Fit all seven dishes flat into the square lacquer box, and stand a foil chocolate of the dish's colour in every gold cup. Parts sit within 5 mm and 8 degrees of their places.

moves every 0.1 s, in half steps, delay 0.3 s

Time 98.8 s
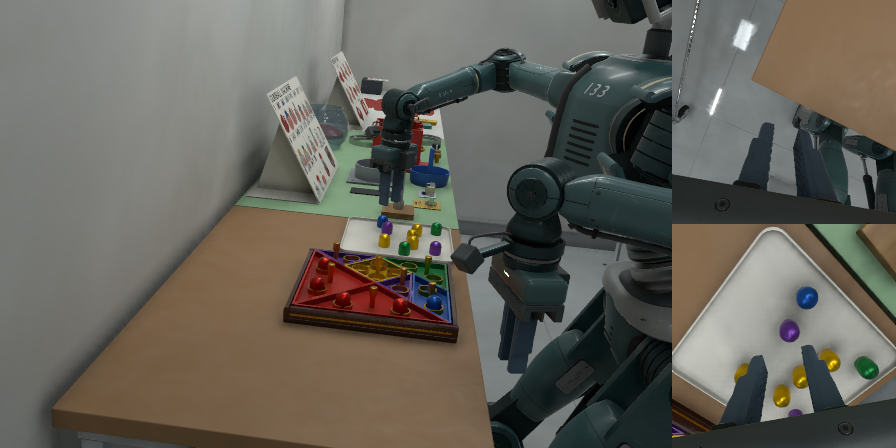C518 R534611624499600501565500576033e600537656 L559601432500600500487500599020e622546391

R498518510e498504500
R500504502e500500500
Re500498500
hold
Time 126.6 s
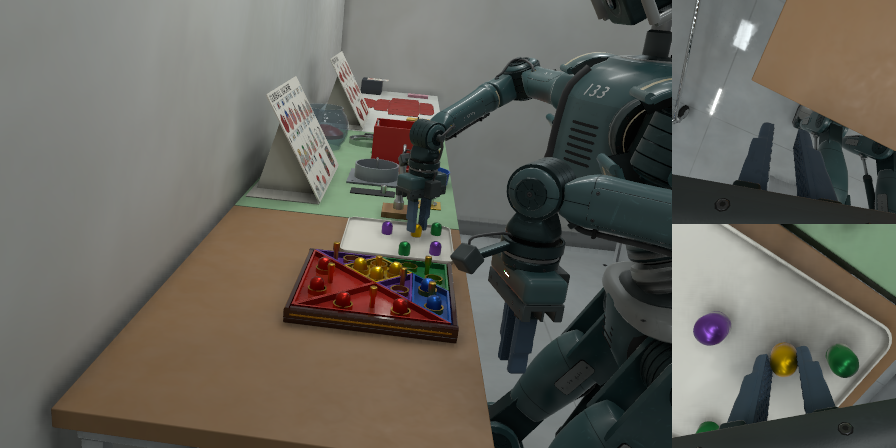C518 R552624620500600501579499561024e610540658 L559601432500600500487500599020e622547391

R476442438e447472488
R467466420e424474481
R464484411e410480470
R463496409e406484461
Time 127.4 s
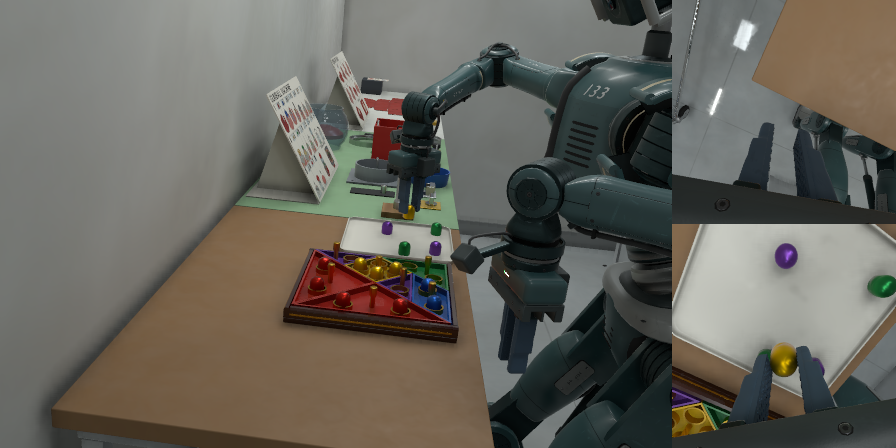C518 R542608595500600501579499561024e585532649 L559601432500600500487500599020e622547391

R465506409
R464514413
R467526420
R475538440
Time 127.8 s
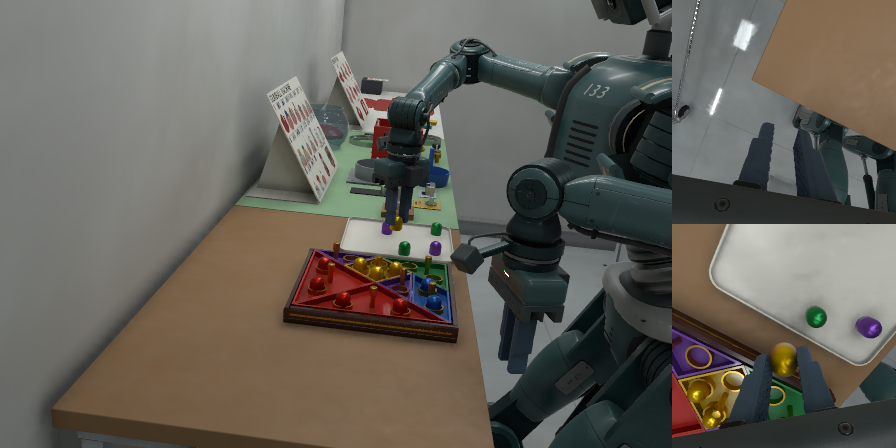C518 R534608574500600501579499561024e567531634 L559601432500600500487500599020e622547391

R485542464
R494528487
hold
hold
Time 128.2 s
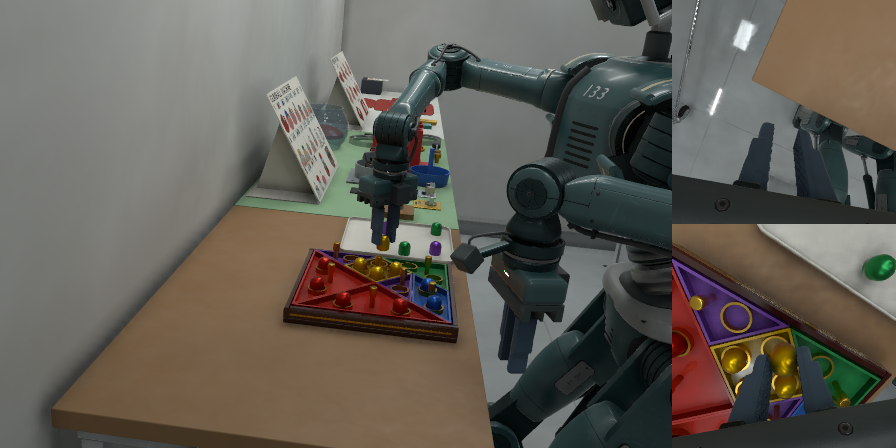C518 R528615558500600501579499561024e557536622 L558601432500600500487500599020e622547391

hold
hold
R500500500
R500504500
R500512500
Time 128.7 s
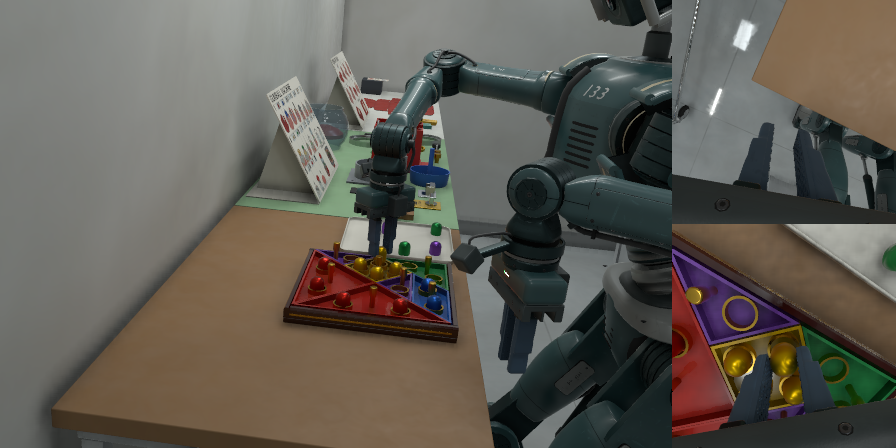C518 R527617557500600500579500561024e557537622 L559601432500600500487500599020e622547391

R498518500
R498518500
R500512500
hold
hold
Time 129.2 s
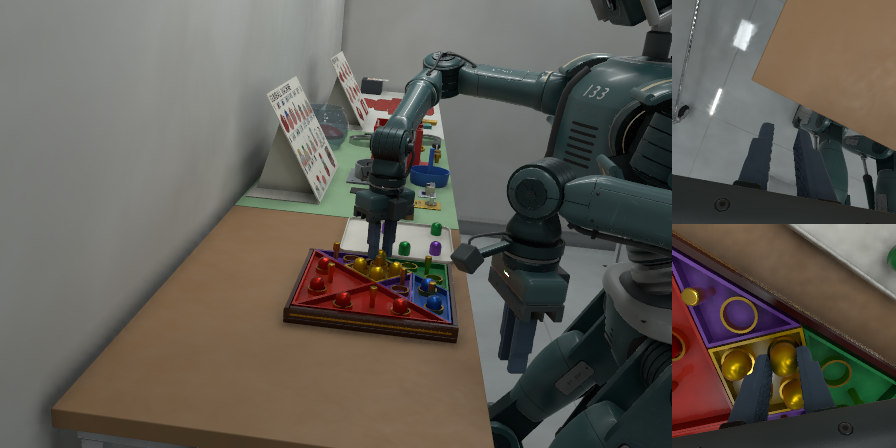C518 R527620557500600500579500561024e557538621 L559601432500600500487500599020e622547391

R500500500
hold
R500500500500500500509
hold
hold
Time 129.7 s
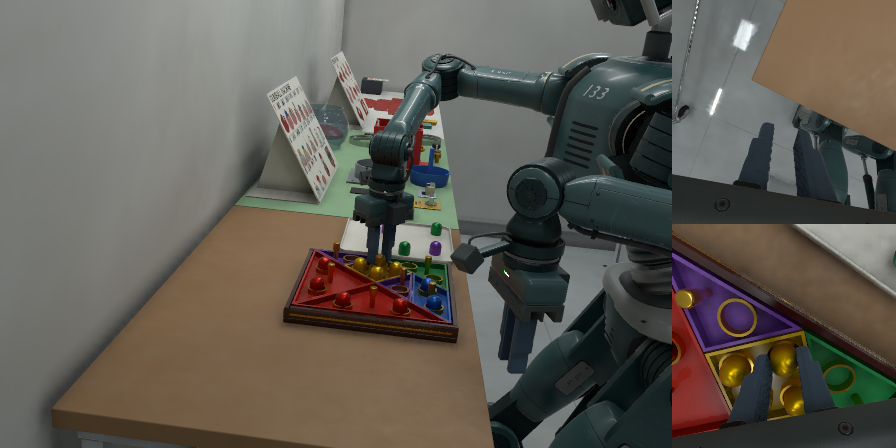C518 R527621557500600500579500561024e557539621 L559601432500600500487500599020e622547391

hold
R502480500
R502446502
R510440522
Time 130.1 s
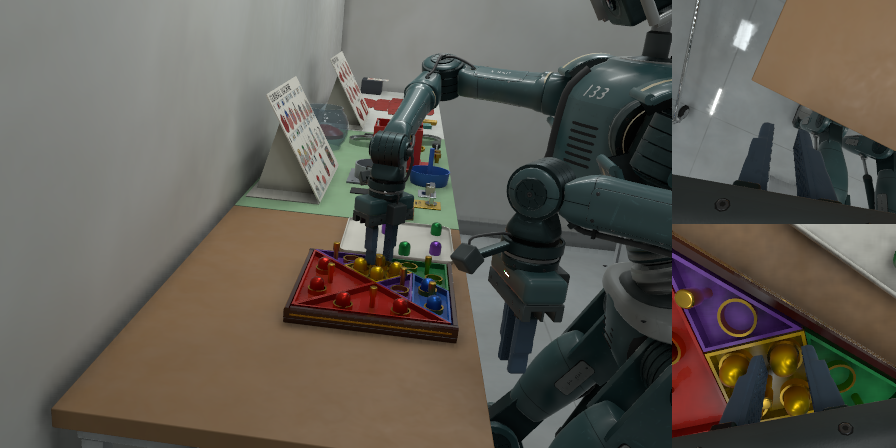C518 R527621557500600500579500561033e557539621 L559601432500600500487500599020e622547391

R528466554e537474550
R539492579e555484572
R542500586e563498574
R543506584500500500500e568502568
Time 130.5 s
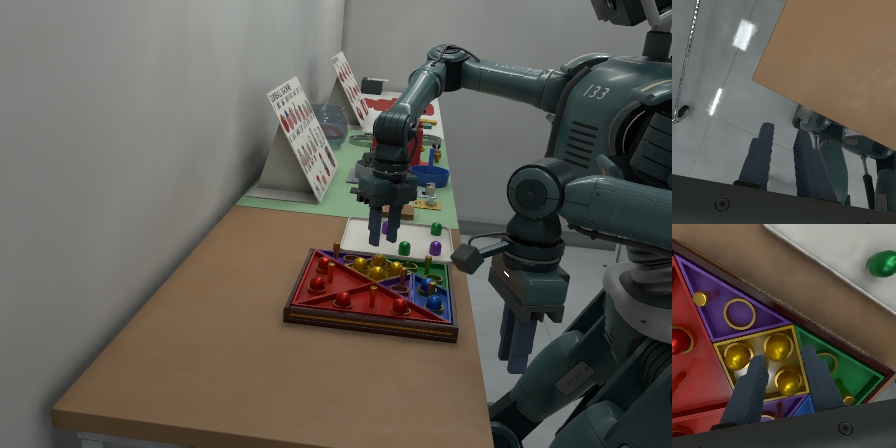C518 R530611563500600501579500561033e562533628 L559601432500600500487500599020e622547391

R541514580e571506563
R534524566e558512546
R522538543e532516525
R510534522
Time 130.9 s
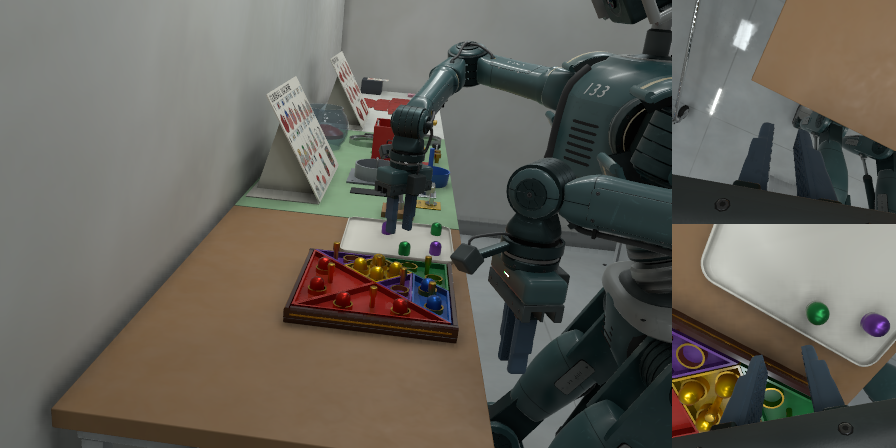C518 R540613584499600500579501561033e577533643 L559601432500600500487500599020e622547391

R504518509
hold
hold
R500512500
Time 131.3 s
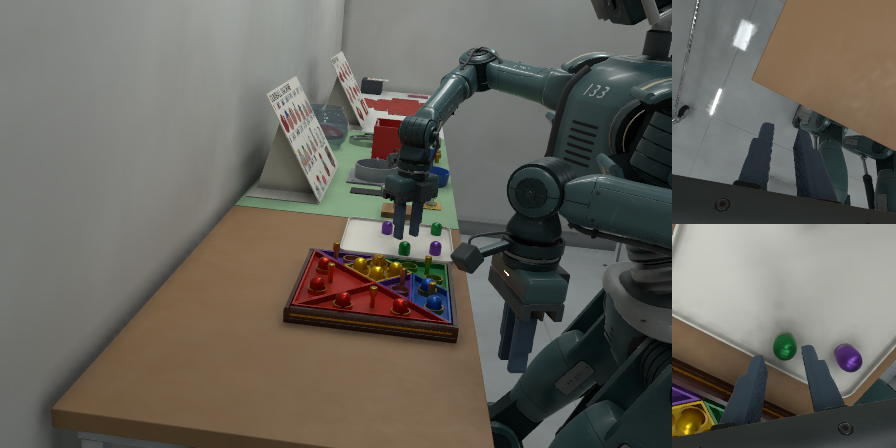C518 R542618588499600501579500561033e581536647 L559601432500600500487500599020e622547391

R498524500500500500497
R500528500
R500524500500500500497
R500514500
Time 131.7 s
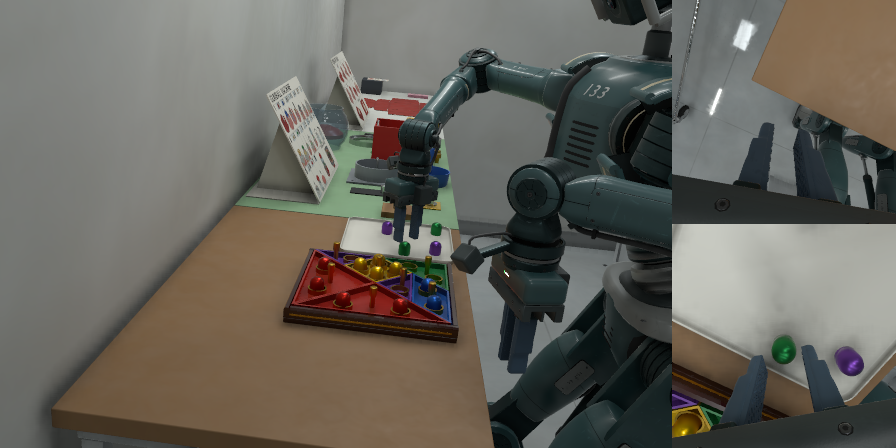C518 R542621588499600501579500561030e580537646 L559601432500600500487500599020e622547391

R500504500500500500497
hold
R500500500500500500497
hold
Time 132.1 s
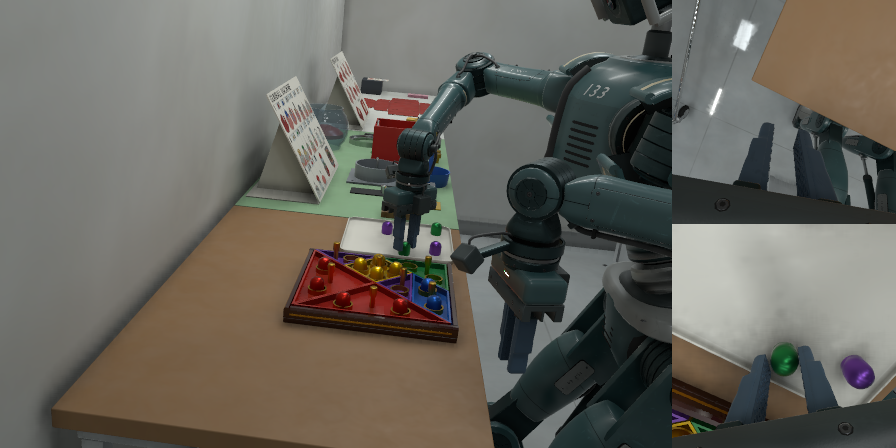C518 R542624588500600501579500561025e580539646 L559601432500600500487500599020e622547391

hold
R501458496
R502420488
R510418461
R515436434e467466473
R519462414e444472452
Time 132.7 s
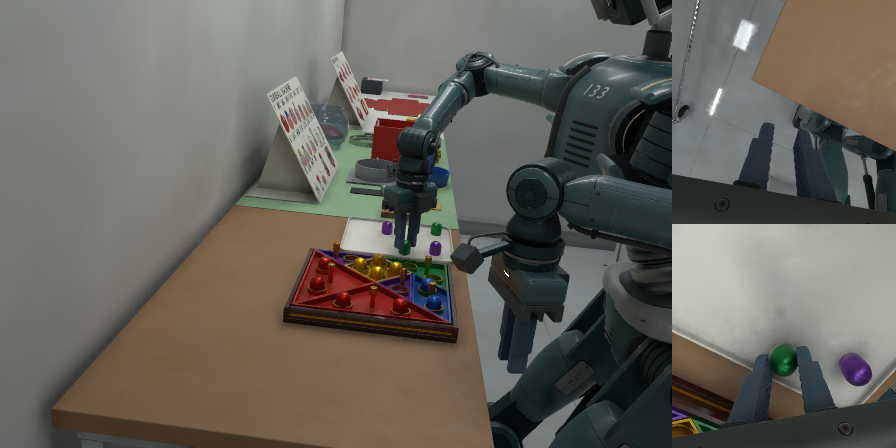C518 R542618587499600500579500561024e581535647 L558601432500600500487500599020e622547391

R521482402e434484442
R522496398e430492431
R522504398
R521516402
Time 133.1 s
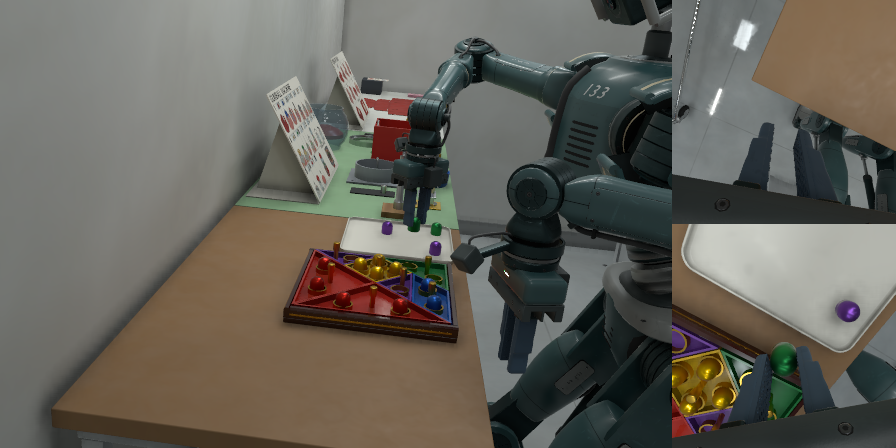C518 R546606572499600501579500561024e570530637 L559601432500600500487500599020e622547391

R517528412
R511546443
R505554474
R503536495
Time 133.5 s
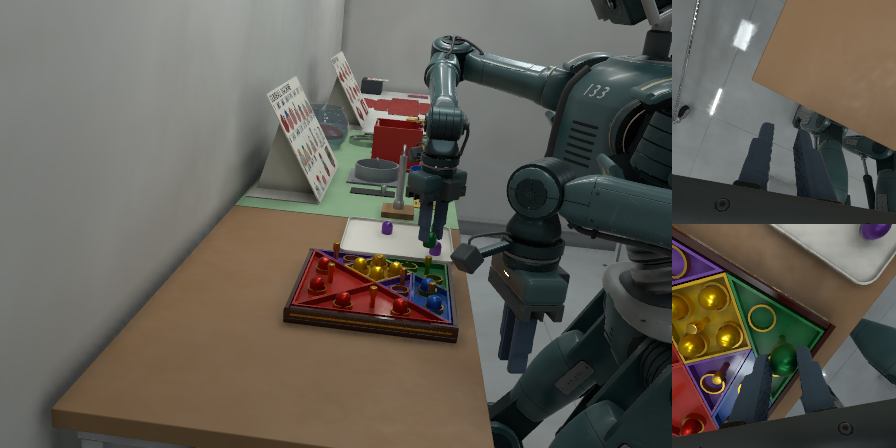C518 R551608550499600500579500561024e556532619 L559601432500600500487500599020e622547391

hold
hold
R500500500
R500502500
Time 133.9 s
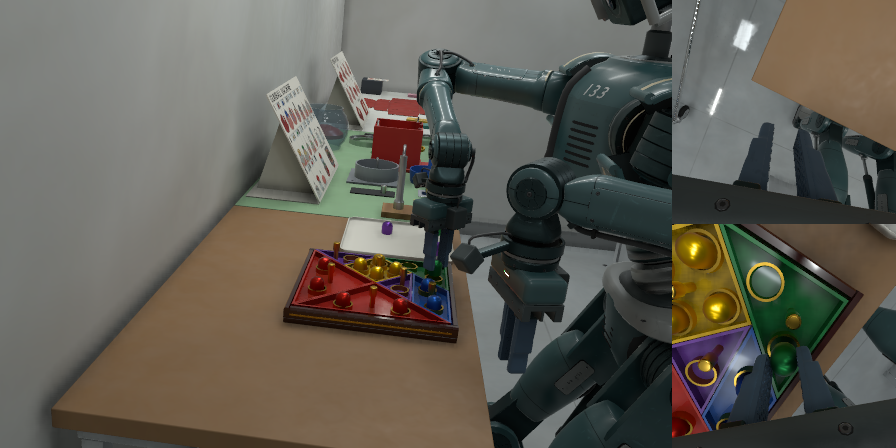C518 R552617544500600500579500561024e554536615 L559601432500600500487500599020e622547391

R500508500
R498514500
R498518500
R500516500
hold
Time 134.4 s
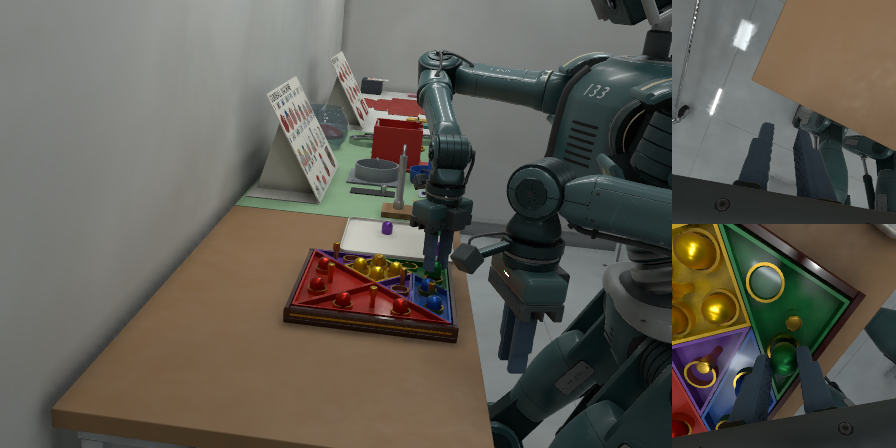C518 R552618544500600500579500561024e554538615 L559601432500600500487500599020e622547391

hold
hold
R500500502500500500509
hold
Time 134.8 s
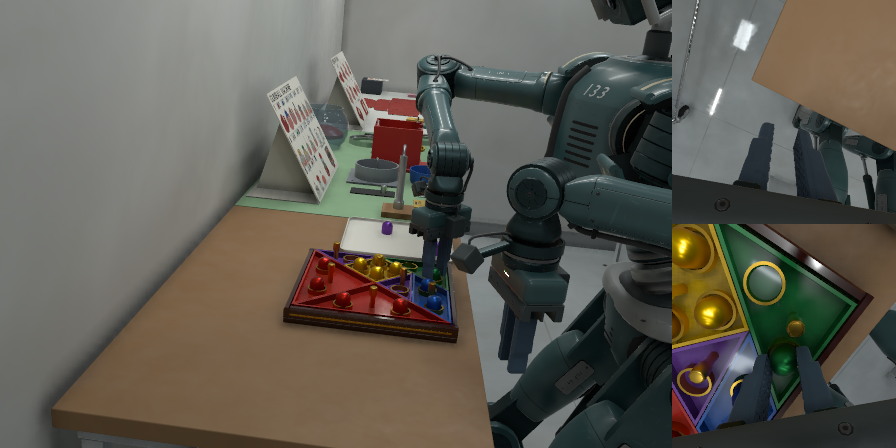C518 R552621544500600500579500561024e553539615 L559601432500600500487500599020e622547391

hold
hold
R500480500
R500442502e506460509
R503430525500504500500
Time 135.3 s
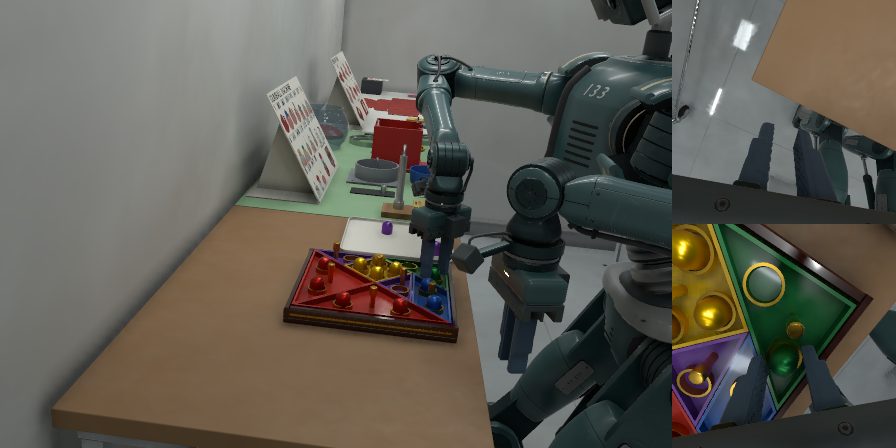C518 R552621544500600500579500561033e554539615 L559601432500600500487500599020e622547391

R510452563500508500500
R515476591500512500500
R517492599500514500500
R517500599500512500500
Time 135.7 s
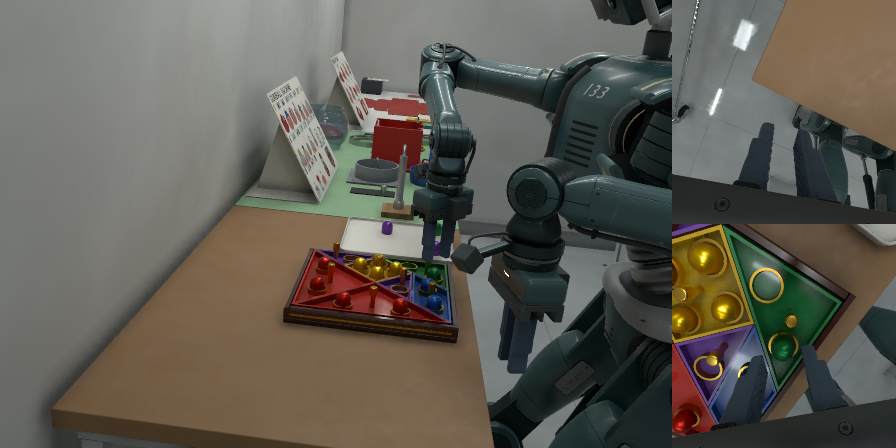C518 R552610548499600500580501560033e559531623 L559601432500600500487500599020e622547391

R515502599500512498500e588500581
R515500601500514498500e596500570
R515500601502514500500
R515500599502512500500
